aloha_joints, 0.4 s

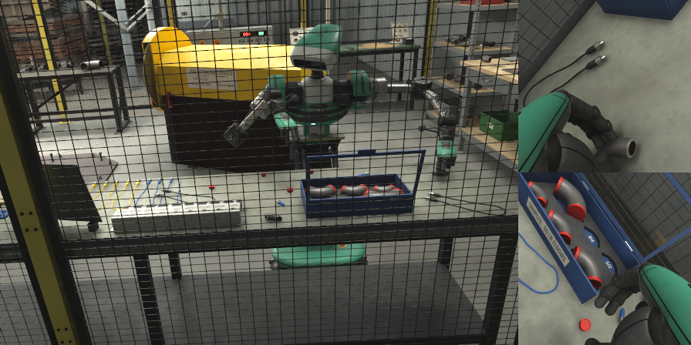R joints 49 43 -19 125 60 -99 19, 463 -166 190, 0 1 -100, 88 48 1, 34, tips 15 22 124, 24 71 126, 6 71 126, -10 40 66, -21 40 60. L joints 61 91 -68 95 103 -41 -22, 486 475 30, 0 1 -100, -95 33 0, 14, tips 15 -32 124, 24 -60 125, 6 -61 124, -10 -41 57, -22 -41 52. Torso joints 241. Base. Camera 2184 -276 809, -92 -2 -40, 1 100 -6
[1.068, 1.588, -1.182, 1.654, 1.789, -0.708, -0.392, 0.14, 0.015, -0.032, 0.124, 0.024, -0.060, 0.125, 0.006, -0.061, 0.124, -0.010, -0.041, 0.057, -0.022, -0.041, 0.052, 0.857, 0.752, -0.339, 2.184, 1.050, -1.722, 0.336, 0.36, 0.015, 0.022, 0.124, 0.024, 0.071, 0.126, 0.006, 0.071, 0.126, -0.010, 0.040, 0.066, -0.021, 0.040, 0.060, 0.241, 0.000, 0.000, 0.000]

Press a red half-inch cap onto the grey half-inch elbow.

[1.131, 1.626, -1.078, 1.776, 1.722, -0.855, -0.248, 0.00, 0.018, -0.057, 0.113, 0.021, -0.046, 0.120, 0.005, -0.050, 0.119, -0.010, -0.043, 0.056, -0.022, -0.042, 0.051, 0.741, 0.773, -0.311, 2.180, 1.186, -1.611, 0.046, 0.31, 0.015, 0.023, 0.124, 0.023, 0.070, 0.126, 0.007, 0.070, 0.125, -0.011, 0.040, 0.066, -0.021, 0.039, 0.060, 0.241, 0.000, 0.000, 0.000]
